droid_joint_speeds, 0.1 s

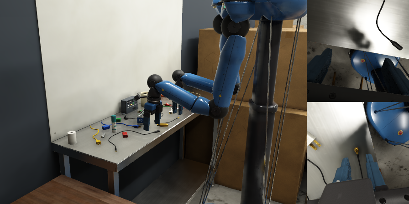R joints -1 -18 125 0 -107 123, 319 -210 45, 0 0 -100, -85 53 0, 31. L joints -15 2 113 1 -110 170, 438 120 81, 7 -3 -100, -42 -91 0, 94. Torso joints 802. Base. Camera 277 1482 606, 11 -95 -28, -99 -11 0

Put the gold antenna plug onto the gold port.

[0.03, -0.06, -0.21, 0.00, 0.26, -0.03, 0.82, 0.00, 0.00, 0.01, 0.00, 0.00, 0.00, 0.00, 0.000, 0.000, 0.000, 0.00]
